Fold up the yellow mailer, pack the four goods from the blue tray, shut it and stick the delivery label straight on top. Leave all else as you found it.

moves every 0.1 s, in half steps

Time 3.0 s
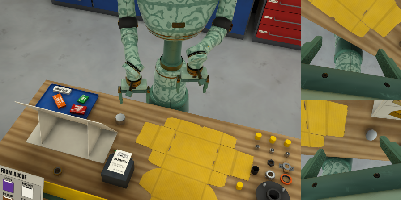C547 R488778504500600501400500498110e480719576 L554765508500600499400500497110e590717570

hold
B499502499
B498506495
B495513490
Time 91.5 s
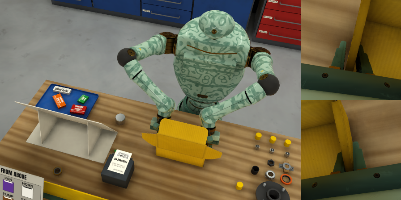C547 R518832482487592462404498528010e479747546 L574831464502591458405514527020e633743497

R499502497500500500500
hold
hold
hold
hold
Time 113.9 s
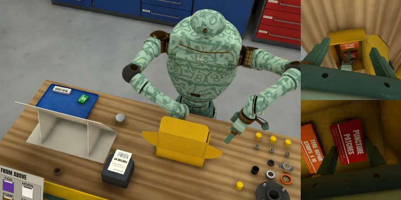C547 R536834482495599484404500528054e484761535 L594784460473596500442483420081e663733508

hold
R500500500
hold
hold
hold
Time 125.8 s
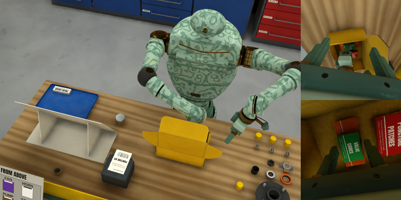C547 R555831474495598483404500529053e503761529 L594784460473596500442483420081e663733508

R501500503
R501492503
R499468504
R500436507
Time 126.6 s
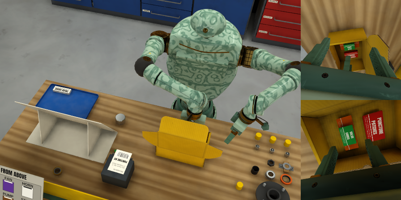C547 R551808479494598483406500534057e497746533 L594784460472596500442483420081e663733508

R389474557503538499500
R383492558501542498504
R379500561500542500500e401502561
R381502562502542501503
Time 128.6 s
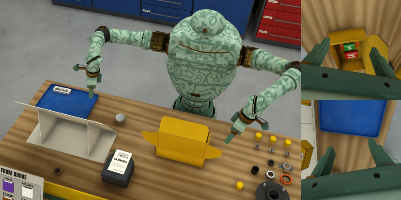C547 R427806548484599499498501600068e443768619 L594784460472596500442483420081e663734508

R387514573502526504500
R387512573502524501500
R388512572502524501500
R395512569503524502500
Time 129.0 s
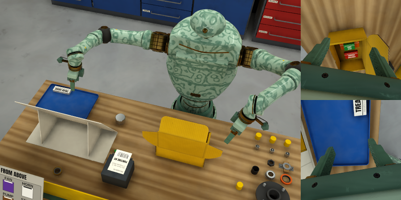C547 R406808562484599501514501599068e444772625 L594784460472596500442483420081e663734508

R416510556502518504500
R439506541501512503500
R467502524501508503500
hold
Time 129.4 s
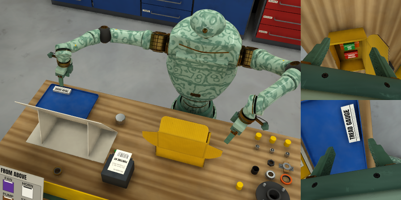C547 R390810572484599504527501596068e444771624 L594784460473596500442483420081e663734508

hold
R496504502502500501474
R487526505499500494500
R479548510498500489460
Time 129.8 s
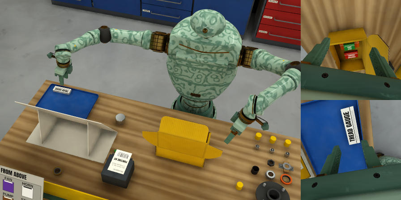C547 R388813573485599504527500596042e444771624 L594784460472596500442483420081e663733508

R471568514496498485467
R471574514496498485491
R480564511497500491500
R491548506
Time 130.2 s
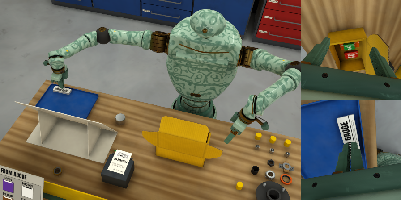C547 R383826575495600502526499596004e443769619 L594784460473596500442483420081e663734508

R498526503
hold
R500500500
hold
hold
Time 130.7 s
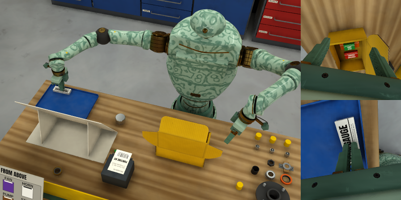C547 R382831575495600502527500596004e442769618 L594784460473596500442483420081e663734508

hold
R502504501
R500508500
R500498500
hold
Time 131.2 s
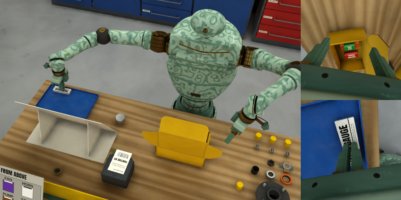C547 R382831575495600502527500596004e442769618 L594784460472596500442483420081e663734508

hold
hold
hold
hold
R502502501
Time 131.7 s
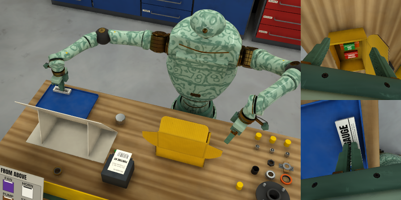C547 R382831575495600502527500596004e442769618 L594784460473596500442483420081e663734508

R500502500
R497502493
R496502485
R496502481
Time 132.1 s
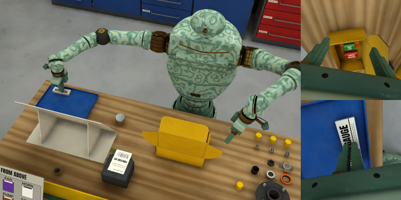C547 R382831573495600502527500596004e442769616 L594784460473596500442483420081e663733508

R497498483500500500526
R507476486501500506500
R518450491502500511540
R530440491503500514539
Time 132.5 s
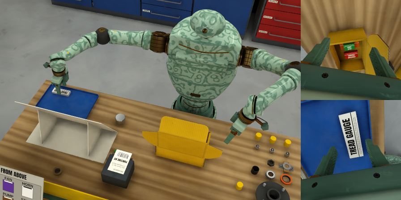C547 R384824570490599503526500596069e442769618 L594784460473596500442483420081e663734508

R536450490503500517500
R523470494502500511500
hold
hold
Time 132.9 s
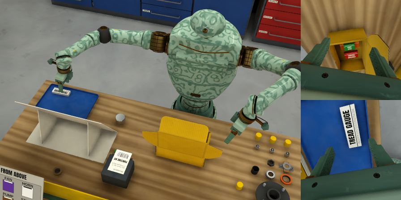C547 R388819569483598504526501596069e443770623 L594784460473596500442483420081e663734508

hold
R483516508501500498486
R467532514500502500481
R468542512
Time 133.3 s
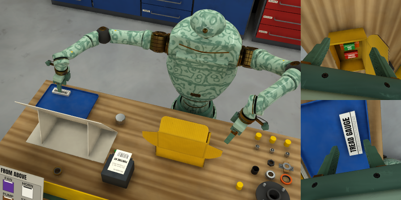C547 R383824571484599504527500596050e443770621 L594784460473596500442483420081e663734508

R479546510500500500500
R489544505
R497540501
R502524501
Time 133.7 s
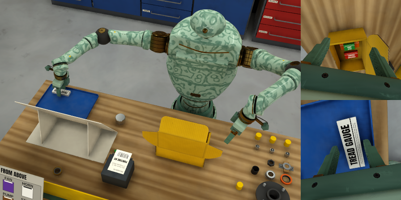C547 R381833571484599505527500596050e443770618 L594784460473596500442483420081e663734508

R502506501
hold
R500498500500500500478
hold
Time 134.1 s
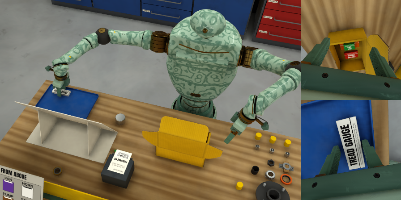C547 R381833571484599504527500596034e443770619 L594784460473596500442483420081e663733508

hold
hold
R501496503
R501480503500500500494
R500464500
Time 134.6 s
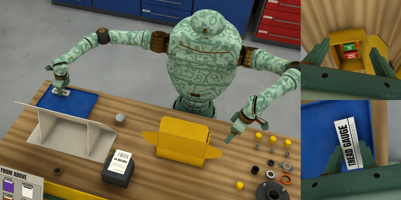C547 R381832572484599504527500596033e443770619 L594784460473596500442483420081e663734508

R500460500
R502464501
R502478501
R499492502
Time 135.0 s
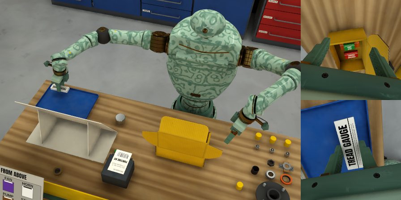C547 R382825571484599504527500596033e443769619 L594784460473596500442483420081e663734508

hold
hold
R507468497
R521440490499496502500
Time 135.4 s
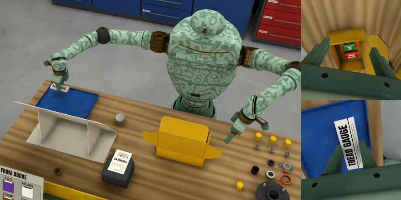C547 R382822571484599504527500596033e443769619 L594784460473596500442483420081e663734508

R553440471500490500500
R586454452502484501500
R605466441500480500500
R613476437499478497500
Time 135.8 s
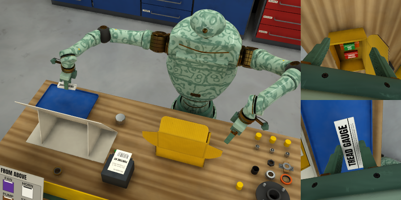C547 R395813564482598503518500598033e443770623 L594784460473596500442483420081e663734508

R614480439501478498500
R616480436501478498500
R616480436499478497500
R615482438499478497500
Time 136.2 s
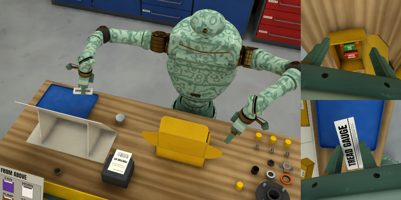C547 R422808548482598500500500600033e443767619 L594784460473596500442483420081e663734508

R616484436498476499500e494470452 Le499500502
R616486436498476499500
R616486436498476499500
R616494436501474498500
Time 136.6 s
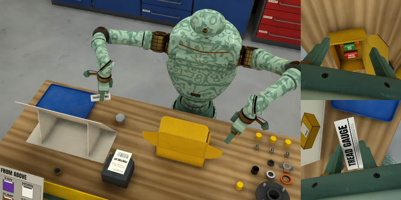C547 R447805534482598497483500599033e442760606 L594784460473596500442483420081e663733508

R616496436499472497500
R616496436499472497500
R616498436498472499500
R617498434498470499500
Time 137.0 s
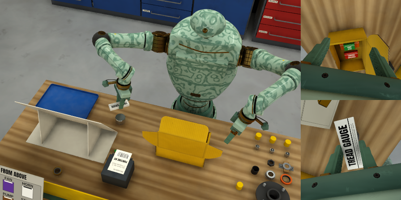C547 R471804520483598494463499593033e445754587 L594784460473596500442483420081e663733508

R619498436498470499500
R619498436499470497500
R617500434499466497500
R617500434498460499500
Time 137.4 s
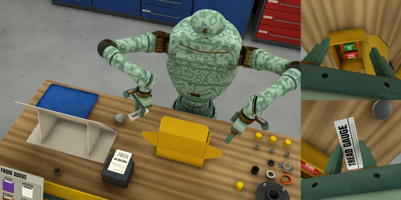C547 R496804506485598491443499582033e455750565 L594784460473596500442483420081e663733508

R619498431498454499500
R616498429498448499500
R616498429498442499500
R611506433498440499500
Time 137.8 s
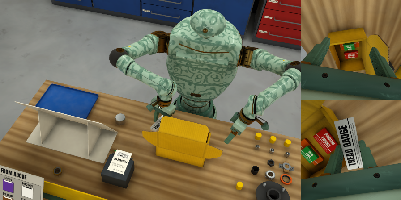C547 R520804491490599486417499556033e471748546 L594784460473596500442483420081e663733508

R594536440498448499500
R570570453498460499500
R536592471498478499500
R511596488
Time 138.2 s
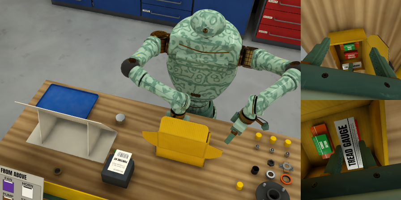C547 R535817481494599484404499530033e483755536 L594785460473596500442483420081e663733508

R502580497498498499500
R500556500
R502528501
hold
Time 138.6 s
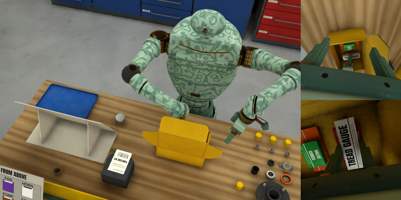C547 R536830480495598483404500529033e484763535 L594784460473596500442483420081e663733508

hold
hold
R500498500
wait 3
R501500503500500500516
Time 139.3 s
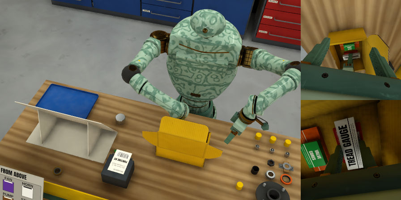C547 R536830480495598483404500529033e484763535 L594784460473596500442483420081e663733508

hold
hold
R500498500
hold
R501478503
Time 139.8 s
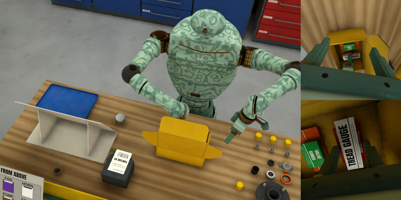C547 R536830480495599484404500529049e484763535 L594784460473596500442483420081e663733508

R503450507
R500420510
R500396514500502500503
R478392519500514493500
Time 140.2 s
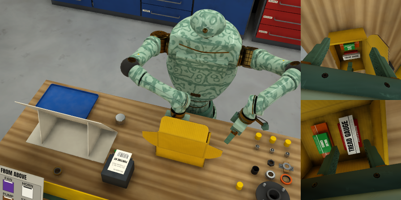C547 R535811482495598483405501530052e483753537 L594784460472596500442483420081e663733508

R447404525504530483504
R418426531506546477500
R402442535506556473503
R395450533507560471500
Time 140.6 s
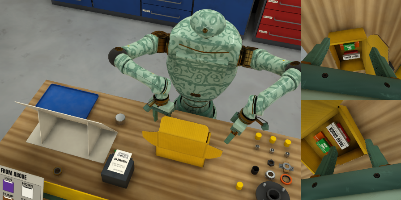C547 R520797488506599485419513557058e468748549 L594784460472596500442483420081e663733508

R397454531509562470506
R406454518509564470500
R422458498507564471510
R443462471505564472500
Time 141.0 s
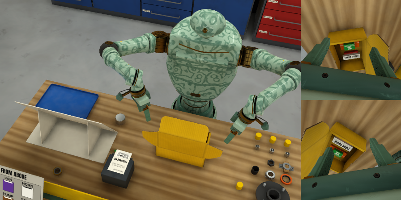C547 R499786490523596483464524590074e456750563 L594784460473596500442483420081e663733508

R464466446505562472511
R482468427505562472500
R494472416504560476506
R500478422502552479500
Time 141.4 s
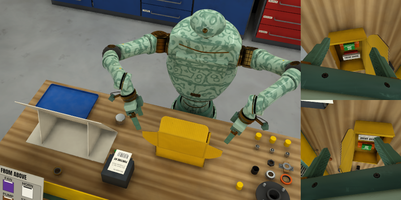C547 R495779474532591475513522597091e460750557 L594784460473596500442483420081e663733508

R503484439501540484500
R501490462500524490500
hold
R501498498
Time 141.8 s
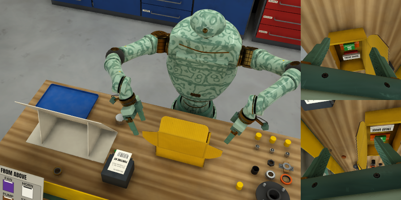C547 R495778468534589470528520594091e464751552 L594784460473596500442483420081e663733508

hold
L500498500500500500503
L493494486501494506500
L481486463502484511503
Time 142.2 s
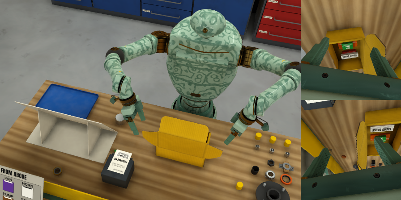C547 R495778468534589470528521594091e464751552 L593784458470595499445482418087e662734508

L469476438504474515500
L462472421505466521503
L464472425504468519500
L473478440502476516500
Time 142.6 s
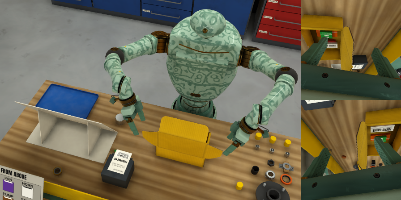C547 R495778467534589470528521594091e464751552 L586778442459591495467480408090e652737503

L485486465499486512500
L495494487
L499496497499498502500
hold
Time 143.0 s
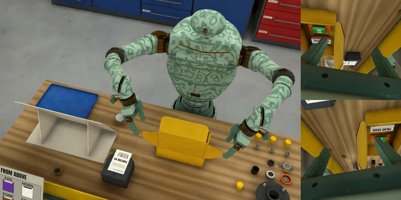C547 R495778467534589470528521594091e464751552 L584777439455589494472479406090e649738502

hold
R509520504504502498500 L493520510504500498500
R520542506508502498493 L486542517509500497494
R525554510511502498500 L483554522511498498500
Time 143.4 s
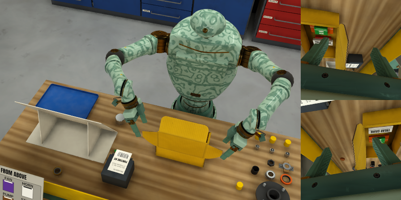C547 R498784468534590473529517594084e464753552 L582783441457590497472484405084e648740501

R525550512512504496460 L485550526512498496460
R522532525513502495460 L494532534515500496460
R516512533516500494476 L503512538515500496476
R509502526 L506500526509500497500
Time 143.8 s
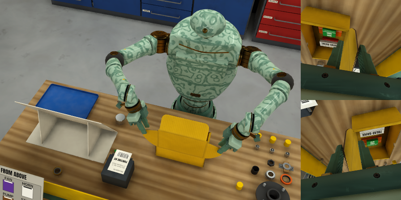C547 R502790473537591482531506595030e464756551 L581789448459591506472494404030e649742500

hold
hold
R499500502500500500470 L500500500500500500470
R501498503
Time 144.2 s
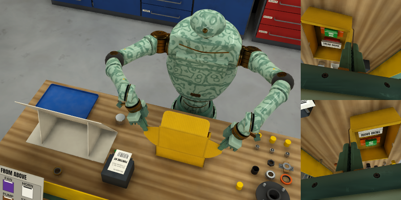C547 R502790474537591483531506595003e463756552 L581789448460591507472495404002e649742500

hold
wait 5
L501498503
hold
hold
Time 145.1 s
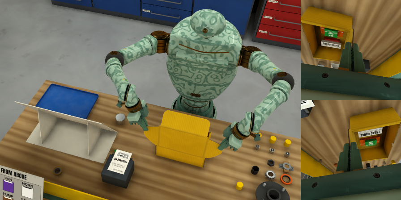C547 R502790474537591483531505595002e464756551 L581789448460591507472495404002e649742501

R504500508498516499504 L502498511499484502504
R510500517496536499500 L503500521499464502500e546484517
R516500526494552498500e464524539 L502500533499448504500e558478525
R520502531493562496500 L501502537498438506500
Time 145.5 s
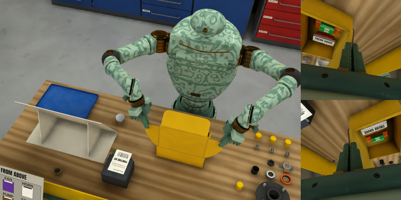C547 R504790478531590470558507581002e459758557 L582789453458590492502492400002e658739504

R526504530493568496500 L496504541498434506500
R530502527495570494500 L492502540500432507500
R532502524495570494500 L487502540500430507500
R533502520495568494500 L485504536500432507500
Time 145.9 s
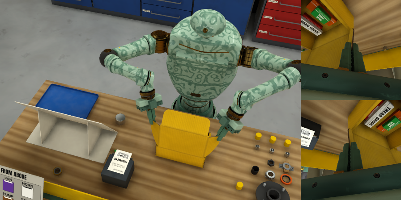C547 R510791483514588454591507541002e455760561 L580790461462587469552492415002e665733509

R535504516493570493500 L480504533500430507500
R535504512493570493500 L479504531502430508500
R536504508491568492500 L475506526500430510500
R537504503491568492500 L473506523498432511500
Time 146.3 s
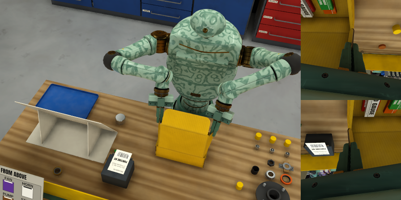C547 R518792485492585447599503489003e461758554 L575791467477584452588497453002e656724511

R533504501488562492500 L477506520495438511500e433470506
R528508505485552494500e542468466 L481508521491448513500e439476507
R522516515476530500500e523466487 L493518524479470513500
R512524525467510509500e509468501 L505526528469490513500
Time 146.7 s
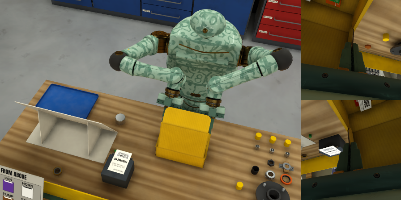C547 R523795487476576439592497460002e469752547 L572794471486575436598502481002e643719513

R506526526465500512500e507466504 L512528525466500511500
R506526523468496512500e525438502 L511528520468502508500
R508528520471494511500e560394500 L510528517472504505500
R504524519476496510500e598368501 L509524516475504505500
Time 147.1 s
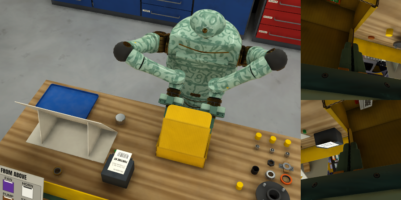C547 R524801491473556422594496465002e475738548 L574800475479556420597503477002e638719512

R497512515487498508500e577408504 L505514513486504503500
Re534464504
hold
L500500500500498500500
